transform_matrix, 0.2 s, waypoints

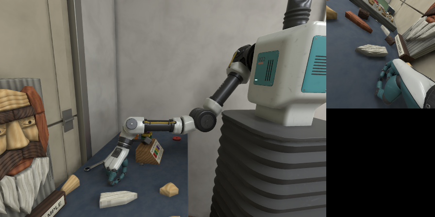R 568 -92 836, 0 0 -100, 60 80 0, 4, tips 18 33 106, 19 60 108, 6 45 62, -10 42 56, -22 41 51. Base. Camera 494 480 1275, -17 -96 -23, -99 16 4
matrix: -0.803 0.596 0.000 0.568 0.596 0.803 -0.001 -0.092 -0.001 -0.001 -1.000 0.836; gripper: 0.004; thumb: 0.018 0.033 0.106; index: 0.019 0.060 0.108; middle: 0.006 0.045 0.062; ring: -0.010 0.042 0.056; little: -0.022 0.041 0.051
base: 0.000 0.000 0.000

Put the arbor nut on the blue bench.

matrix: -0.803 0.595 -0.004 0.567 0.595 0.803 -0.005 -0.094 0.000 -0.006 -1.000 0.834; gripper: 0.000; thumb: 0.019 0.037 0.104; index: 0.019 0.055 0.105; ring: -0.011 0.042 0.056; little: -0.021 0.040 0.052
